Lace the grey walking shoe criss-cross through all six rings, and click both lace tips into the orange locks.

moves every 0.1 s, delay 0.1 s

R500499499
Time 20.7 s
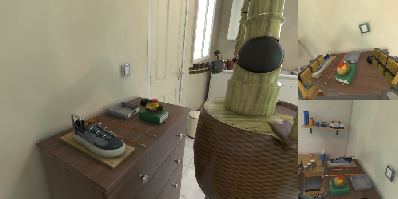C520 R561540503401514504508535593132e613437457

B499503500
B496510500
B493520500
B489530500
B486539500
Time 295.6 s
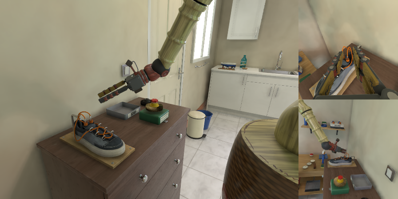C520 R450557419413547484483501598033e556445379

R527461506501511486500
R525463507501511487500
R516476505501507492500
R506489502
hold
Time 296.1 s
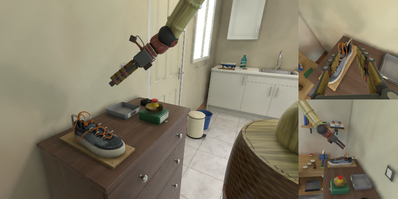C520 R462539423423563501501500600049e567426365

R500499500500500499500
hold
hold
hold
hold
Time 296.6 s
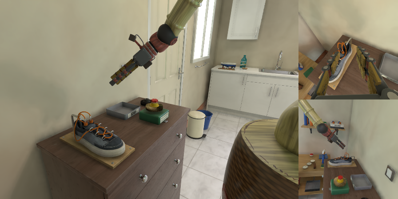C520 R462540423424564501501500600049e568426365

hold
hold
hold
hold
hold
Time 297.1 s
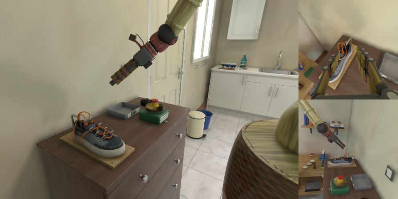C520 R462540423424564501501500600049e567426365

hold
hold
hold
hold
hold
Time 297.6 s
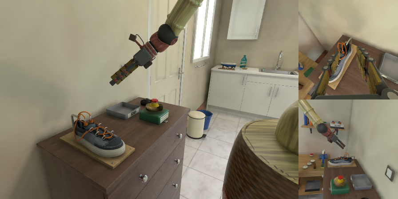C520 R462540423424564501501500600049e567426365

hold
hold
hold
hold
hold
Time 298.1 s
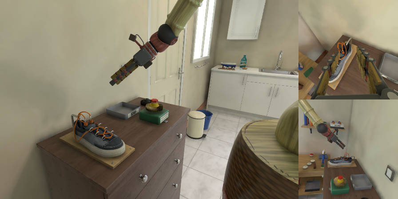C520 R462540423424564501501500600049e567426365

done
